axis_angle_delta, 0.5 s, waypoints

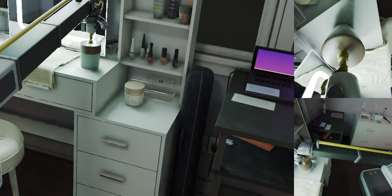R 208 951 268, 0 0 -100, -46 -89 0, 0. Camera 541 -624 811, -4 90 -44, 99 9 9

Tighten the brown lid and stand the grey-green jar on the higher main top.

position: 0.0 0.0 -0.4; gripper: 4.0
